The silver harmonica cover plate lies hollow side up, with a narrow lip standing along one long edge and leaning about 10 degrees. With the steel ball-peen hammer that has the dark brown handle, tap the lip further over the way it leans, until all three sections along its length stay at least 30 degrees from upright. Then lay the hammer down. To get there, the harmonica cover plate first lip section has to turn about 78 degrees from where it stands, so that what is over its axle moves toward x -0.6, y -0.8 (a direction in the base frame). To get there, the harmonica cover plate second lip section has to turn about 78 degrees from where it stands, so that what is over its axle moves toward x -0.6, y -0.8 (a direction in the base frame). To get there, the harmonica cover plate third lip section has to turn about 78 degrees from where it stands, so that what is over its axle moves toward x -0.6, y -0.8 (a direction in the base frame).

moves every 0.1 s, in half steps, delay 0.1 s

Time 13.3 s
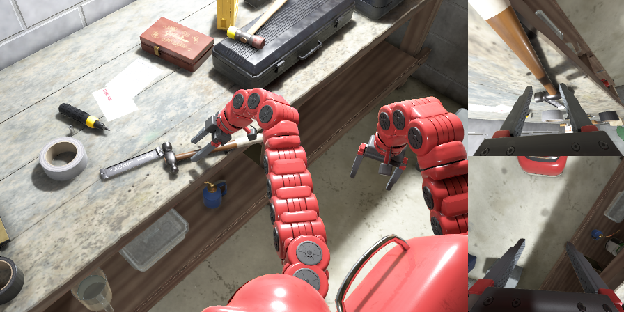C554 R590736404500600500408500540080e603672356 L475754440438578499506503400052e532702393

L503518497
L503512497
L501506499500500500500
L501504499
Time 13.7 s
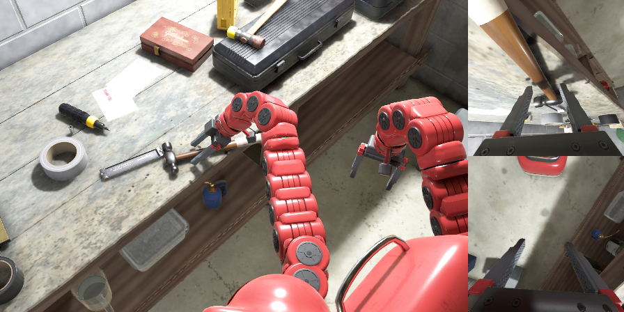C554 R590736404500600500408500540080e603672356 L475758440438579499506503400052e531704393

hold
hold
hold
L501498496500500500460
L501498496500500500460
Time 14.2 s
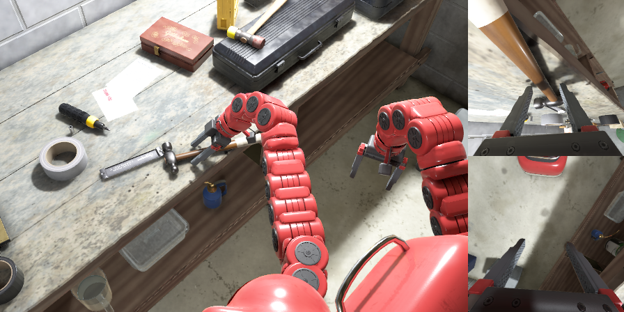C554 R590736404500600500408500540080e603672356 L475758440438579498506503400052e531704393

L501498496500500500460
L500496497500500500463
hold
hold
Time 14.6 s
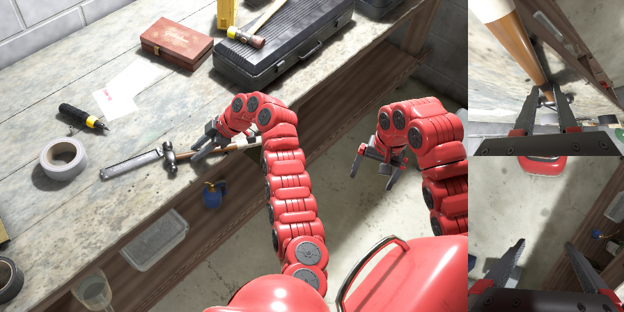C554 R590736404500600500408500540080e603672356 L475758440438578498507503400026e531704393

hold
hold
L510502501500514500500
L520500506500526500500
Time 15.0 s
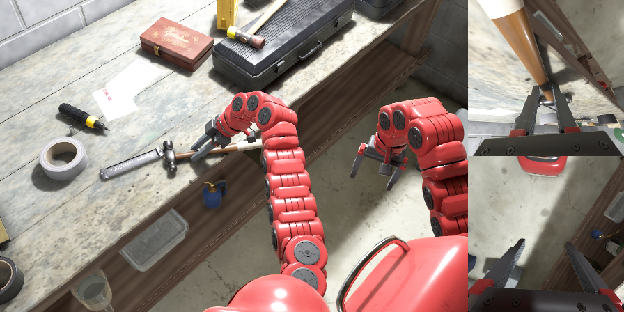C554 R590736404500600500408500540080e603672356 L475758440438579498508503400025e531703393

L527500507500538500500
L528498511500542497500
L518498510499540499500
L510498510499540499500e510490465
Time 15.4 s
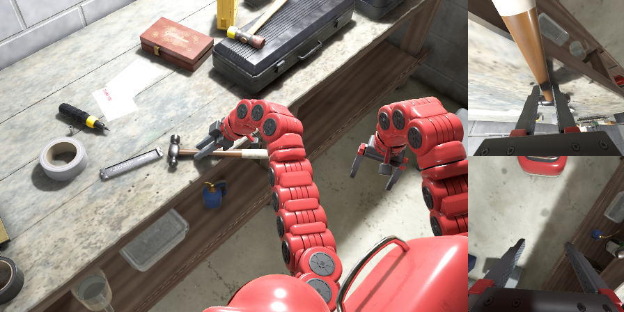C554 R590736404500600500408500540080e602672356 L478758441439578510489503401024e535707388

L503496511500540500500
L499496510500540500500
L491494508501532501500e483522472
Re500500503 L494492508501526501500e466558477
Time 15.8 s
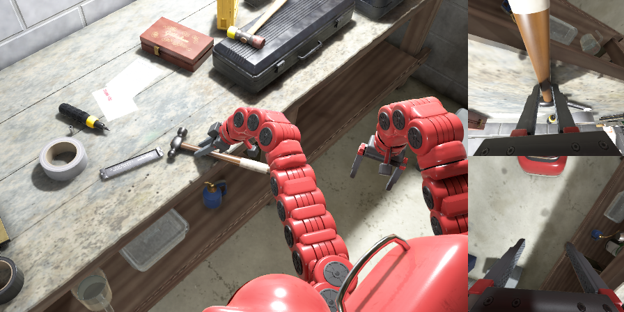C554 R590736404500600500408500540080e603672356 L479758444443579523466503406023e536705382

L497492508501522501500e448576481
L503494511501524501500e436572484
L503500511500530500500e421562483
L500502511499536501500e411554478
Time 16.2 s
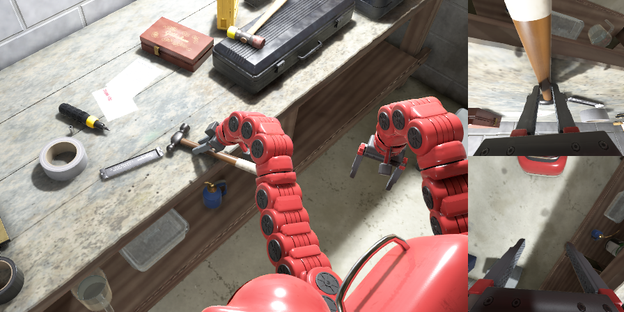C554 R590736404500600500408500540080e603672356 L478757445446579531454504411023e529714378

L499502513499540501500e407544480
L499502513500542500500e410532480
L499500513499542499500e415526483
L500500511499540499500e422526487
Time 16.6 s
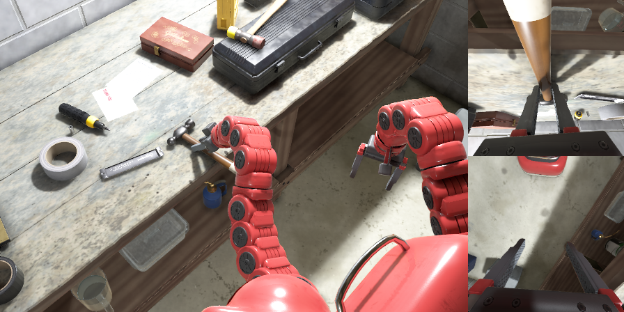C554 R590736404500600500408500540080e603672356 L478757448454578542436503424023e513722374

L497500511499540499500e428524490
L496498513501540499500e434520490
L496496513501540499500e442514493
L497496511501540499500
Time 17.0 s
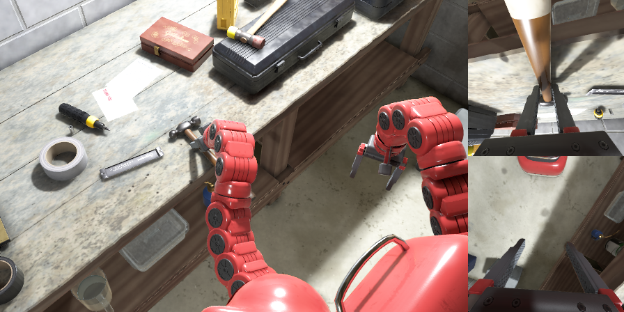C554 R590736404500600500408500540080e603672356 L477758451465579551419503441023e501725372

L499494513500540500500
L499496513501536501500
L499496507501526501500
L500494500
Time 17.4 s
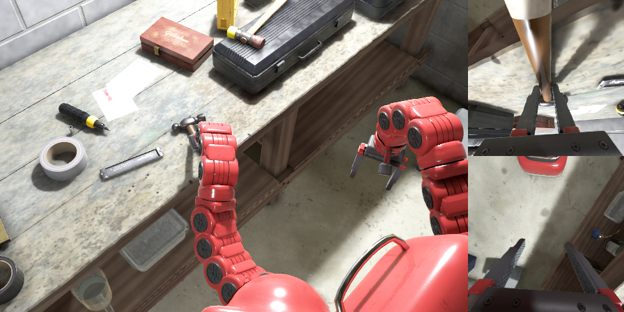C554 R590736404500600500408500540080e603672356 L477758453478579557408503460023e492727370

hold
hold
hold
R499498499501498501478 L500494497500498500500
R480502503507490504500 L500496497500488500500
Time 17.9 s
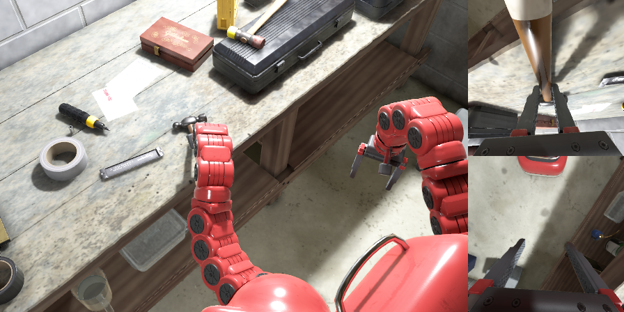C554 R590736404500600500408500540080e603672356 L477758453480579558407503463022e490727370

R459506510516480510500 L500496497500478500500
R442508512521474513500 L501496496501470501500
R435506514524472516500 L501496496500468500500
R431508512524472516500 L500496494501474499500
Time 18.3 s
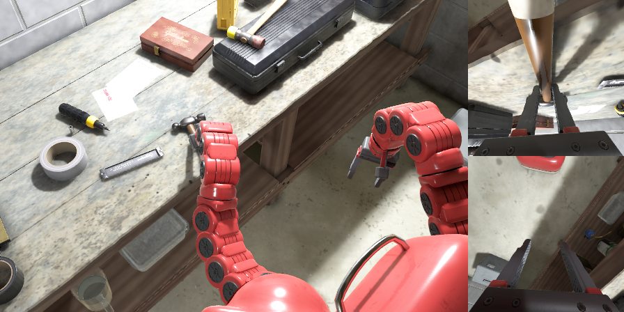C554 R585737406496600506405494531058e603677355 L477758454474579556411503455023e494726371

R429504514524472516500 L499498496500482500529
R429508514524472516500
R428504515527472516500 L499492496
R426506514528472514500 L500468489500500500500
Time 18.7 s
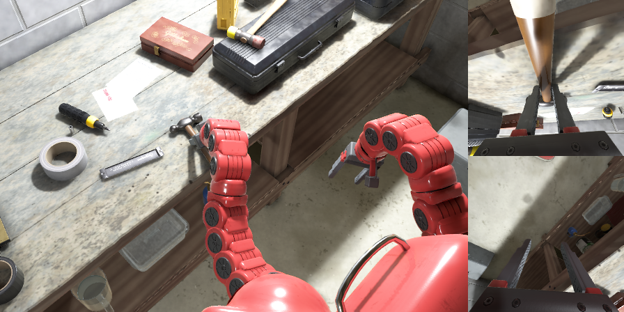C554 R573739408486597518402483514058e602685352 L477758453468579552417503444023e499726373

R425508510528474514500 L499444482503506500540
R425504510527476513500 L483440474504514501529
R429502508527478513500e482542479 L465450473504520501500
R431500510525478511500e458564480 L451470470504526501500
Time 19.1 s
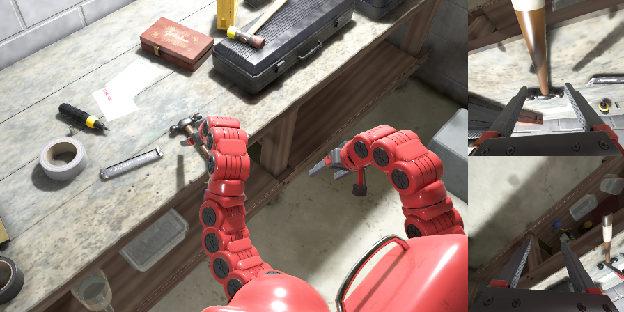C554 R560740411474592530403475495058e599692348 L476751451468578554416503446079e496723372

R435502508525480511500e434584478 L442484470506530500500
R439504507524482510500e420586478 L439490467507534501500
R435510505525484509500e410582468 L431492464507536501500
R428512504530484507500e404574463 L425492461508540503500
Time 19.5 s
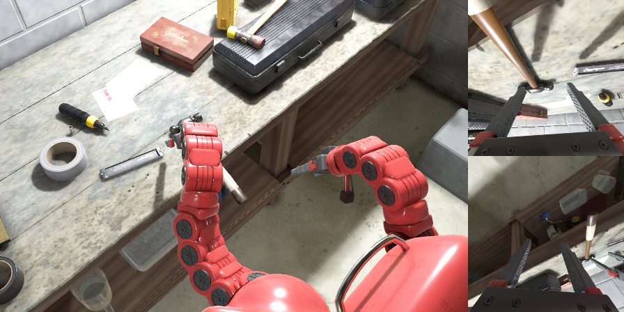C554 R549740413464585539407470479058e590704345 L467748447477576560408504460080e481722364

R421512502532482507500e401572457 L418490460508542503500
R418508502537482506500e403566456 L417492459508544503500
R418510502537484503500e407564454 L417490459510544501500
R419512501537486500500e411566456 L415492457510544501500
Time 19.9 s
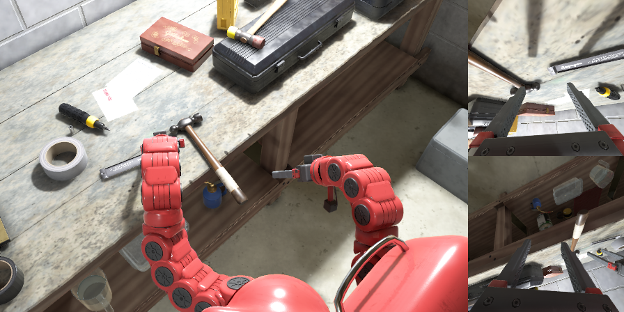C554 R536742414455575549411471464058e574716338 L454747440491573567401503483080e465724353

R419512498537486500500e421570457 L417492456510544501500
R418508497538486499500e429572457 L417490456510544504500
R421508494538488496500 L417492456510540504500
R424506494540490495500 L418496457508536506500
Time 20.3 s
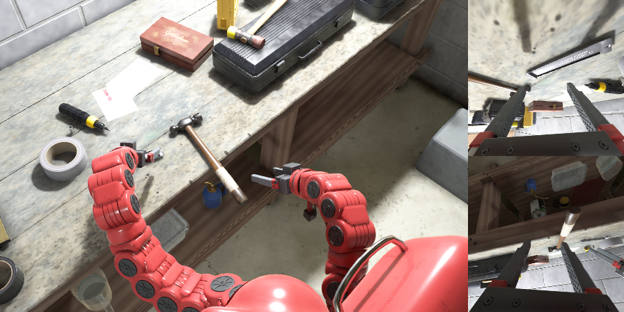C554 R520745414450562560416481449058e558730329 L437746433510569571401502512080e449724346

R425504493541490493500 L424504457507528504500
R432508491538492493500 L429514457503520503500
R449506491528494494500 L451514470
hold
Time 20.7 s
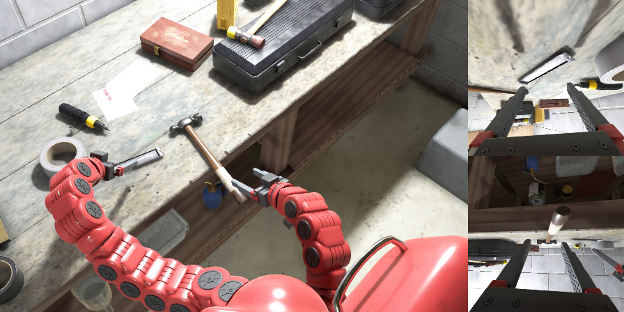C554 R509746413449551569418495443058e552736323 L425747427521567571404500527080e442721344

hold
L500496497
hold
hold
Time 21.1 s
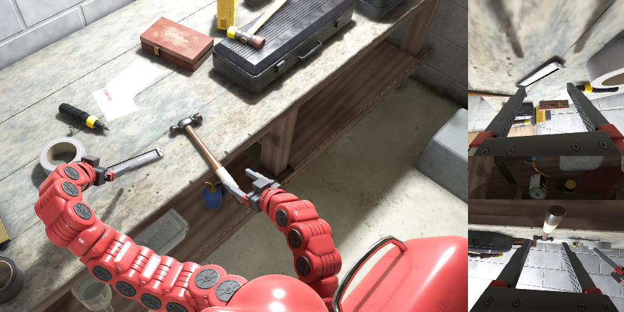C554 R506747413448547572419500442058e550738320 L422749425521567571404500529080e441720344

hold
hold
R503494494 L500496500
hold
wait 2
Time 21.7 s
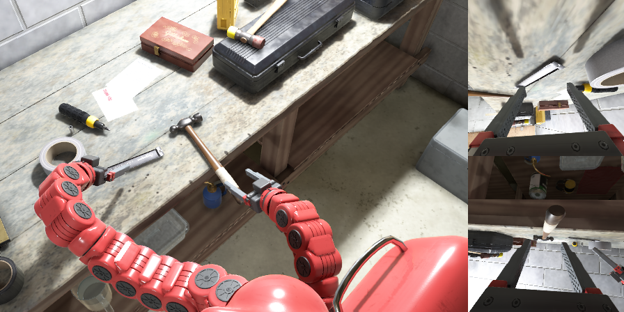C554 R506746412448547572419500442058e549738320 L422749425521567571404500529080e441720344

R494502503508500506500 L503514506500508500500
R489506508518502513500 L504534513500514500500
R486510514525502517500 L504544516500516500500
R486510514528502517500 L506544511500512500500
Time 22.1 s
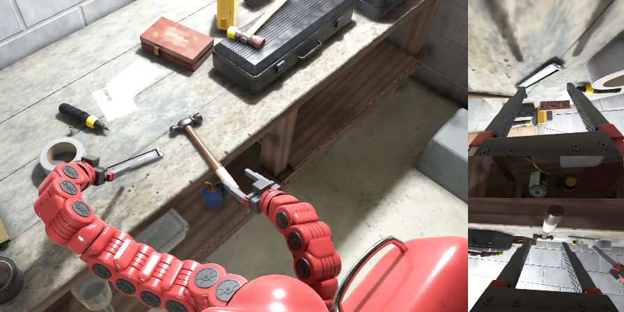C554 R505747413447543573419500442058e549740319 L422751426524567570405500532080e440720346

R486506514530504519500 L506532503
R486506511528504520500 L506522494
R486508511528504520500 L507510484
R486508511528502520500 L511502477
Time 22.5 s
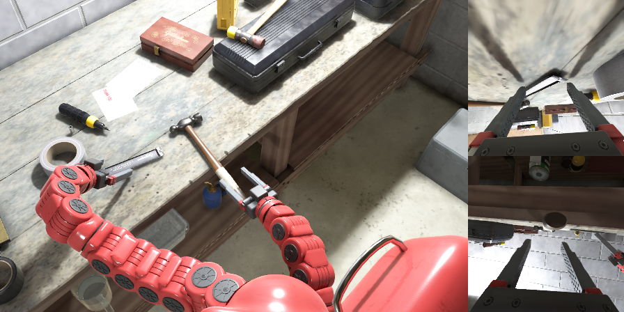C554 R502749416445525580418500443058e551748315 L423758428528567569407500537080e440722348

R487508513530502521500 L514498469
R490510510527504519500 L519496465
R496506507520504514500 L520496461
R500502503 L523498461
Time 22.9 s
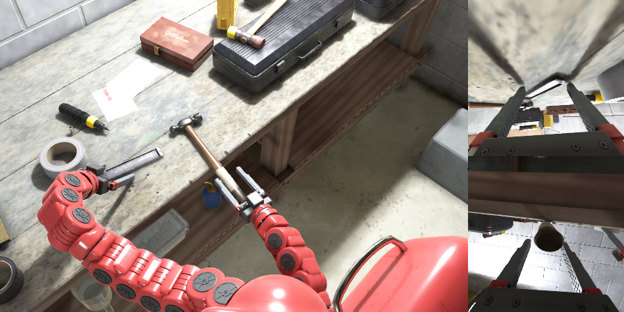C554 R499751418444505583417500444058e553757315 L424758423527567569407500537080e440726343

L526494463
L527498462
L528498463501502499500
L530498465
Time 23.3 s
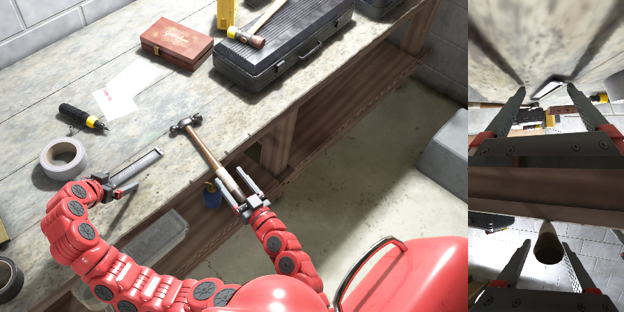C554 R499752419445500584416500445058e555761316 L429758417527567569407499537080e441731334

L533498468
L533498468
L536496470
L534496472
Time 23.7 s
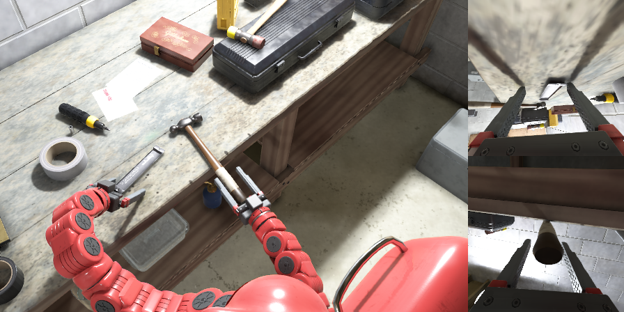C554 R499752419445500584416500445058e555761316 L434758412527567569407500537080e442734329

L526498480
hold
L504496496
hold
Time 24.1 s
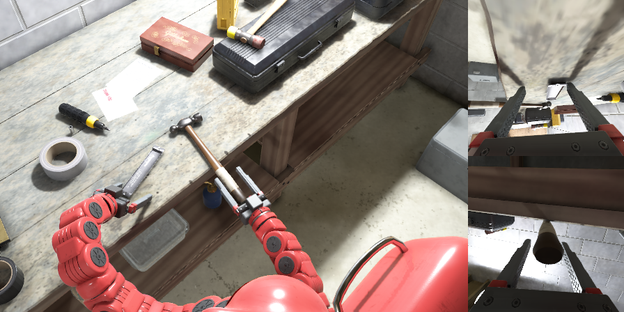C554 R499752419445500584416500445058e555761316 L438758409528567569407500537080e442735324

hold
R496518501503498500500 L489494503500504500500
R493538507507498499494 L479494507500508500500
R491540514 L472494511500510500500
R494524517 L475498508500510500466
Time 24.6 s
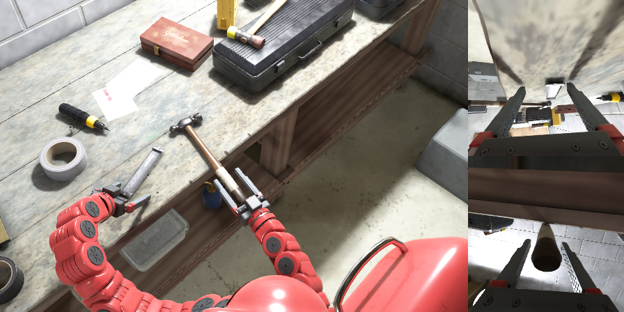C554 R498755419444499583417501444058e556763317 L436758409529567569408500539080e442734326

R496508513 L482498501500508500500
R497502508500502500460 L489496497
R497498503500502500460 L494498494
R500498500500502500462 L497500494
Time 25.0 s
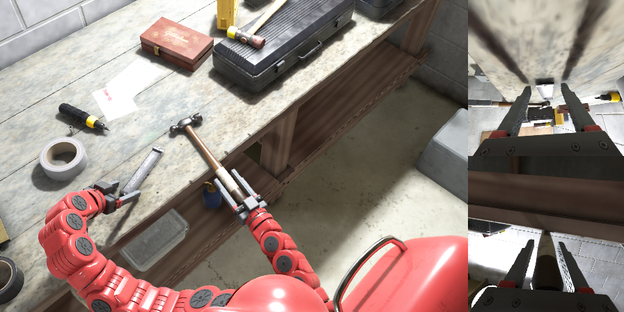C554 R497758422445498583417502445031e558765321 L433758410533567567410500544046e439732330

R501498499500500500500
Re507506507
L501498499
Re513508510
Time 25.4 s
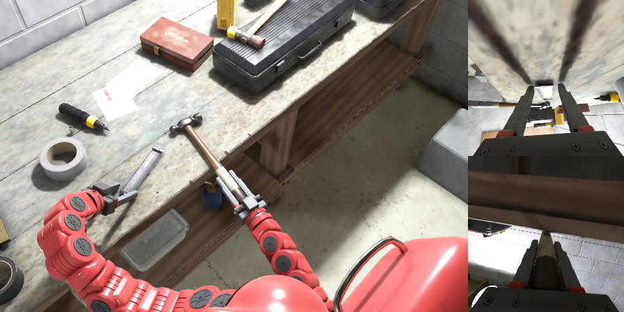C554 R497758422445498583417502445030e558765321 L432758410533567567410500544046e439732330

hold
R499496499e514504511
Re513500510
hold
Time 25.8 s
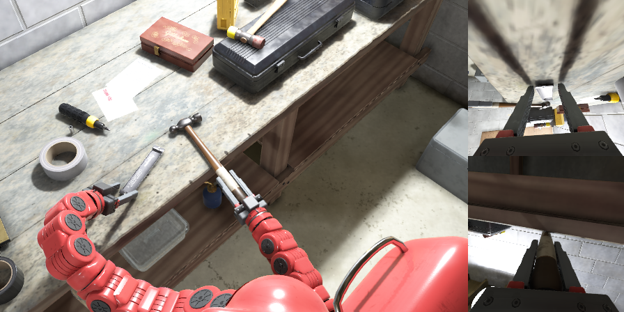C554 R498758422445498583417502445030e560766322 L432758410533567567410500544046e440732330

Re511494509
R499494496499500504500 L501498499500500500482
R500488497491500517500
R501480499480500534500e494496500
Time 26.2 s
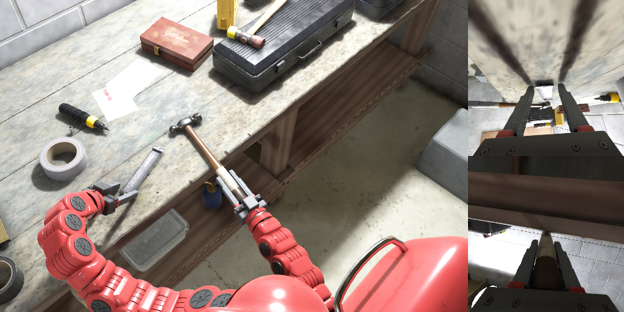C554 R498758423445498583417502445030e562766323 L432758410533567567410500544046e440732330

R506472500470500547500e492494500
R506468500464502555500e483492497 L501496496499500501500
R510466501462502561500 L500498497496500504500
R511466503460504565500 L500498497491500506490
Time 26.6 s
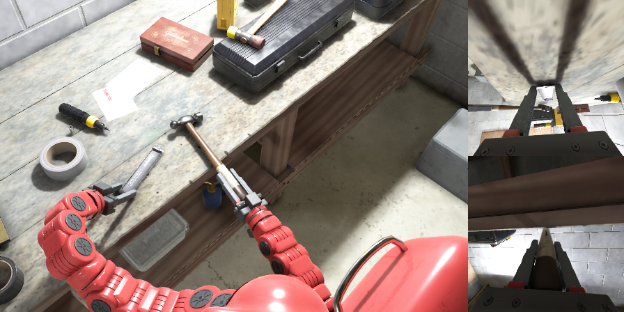C554 R498755423445498584419475447030e560765323 L432759410533567567410500544035e440732330

R514468506461504566500 L500500497491500506500
R514472506461506566500
R516476507461506566500 L501498496
R517478506461506566500
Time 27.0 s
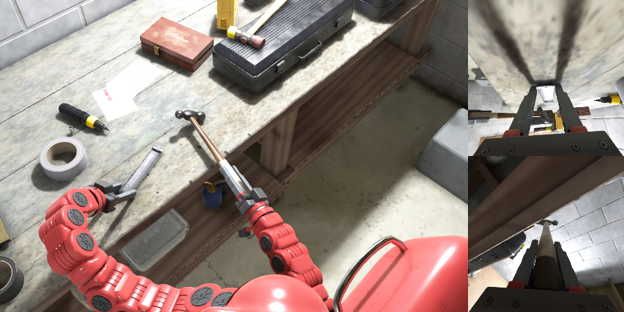C554 R500751424449497586435436459030e556763321 L432759410531570564410499544035e440730332

R518482507463506568500
R520486506464506566500
R518490507466506565500e501468499 Le501500504
R517492506469506559500
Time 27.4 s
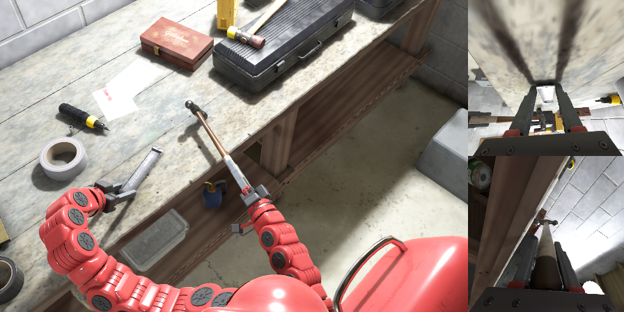C554 R502748426453497588465409479030e554757320 L432759410531571564410499544035e440730332

R514496503474504551500
R510494501481504541500
R507470499487502527500
R500446494494500514500
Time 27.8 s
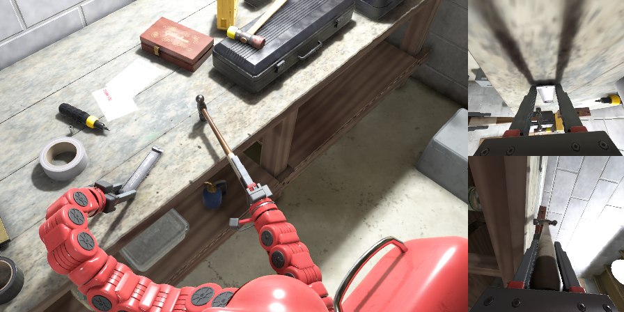C554 R505748427456498590495400495030e555753319 L432759410531571564410500544035e440730332

R493428484501494507500e484480493
R482424476508488506500e487488496
R466424463516480507500
R456432450513474507500
